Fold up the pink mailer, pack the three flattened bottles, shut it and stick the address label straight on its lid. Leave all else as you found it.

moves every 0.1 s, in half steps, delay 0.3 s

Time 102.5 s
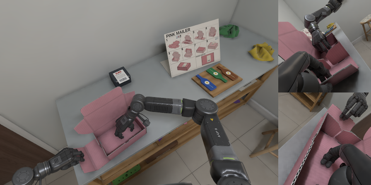C552 R461700334499600501414500448046t515515624i524576625m506576625r490540566l478539560e556654334 L407692298537589528428546448003t515464624i524447626m506446626r490460566l479461559e374653199

Rt499502500i501504500m500502500 L509486505496500506500t502482493i497510496m499507495r500500497l500500497
L516472511490500513500t502481492i497510495m499508495e495472518
L523460516487500519500t502481492i496511495m499508496r500500497e494460527
L528456518484500523500t502481493r500500497l500500498
L535452524482500523500l501499498
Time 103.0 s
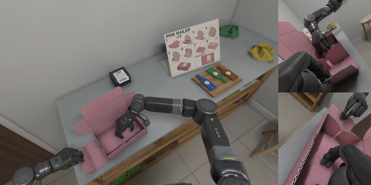C552 R461700334500600501414500448046t515516624i524576625m506577625r490540566l478539560e556654334 L408692298536589527428545447000t515463624i524449626m506449624r490460564l479460558e374653199

L541452528481500526500t502482493r500500497l501499498
Ri500504501 L545454532480500529500r500500497l500499498
L549458535480500529500
Rt498502500 L552464538480500529500r500499498l500500498e521442587
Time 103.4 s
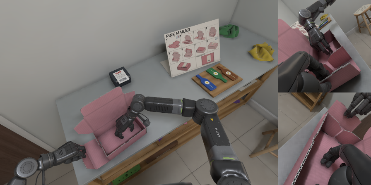C552 R461700334500600501414500448046t515516625i524577625m506577625r490540566l478539560e556654334 L412684302523596517423529444000t515462624i523449626m506449625r490460561l479460555e373645206

R503518497 L555472539478500529500e530440592
L557480540479500531500e539446597
L558488542480500529500i497512495r499499499l500499499e547454595
L555496541482500528500e553458590
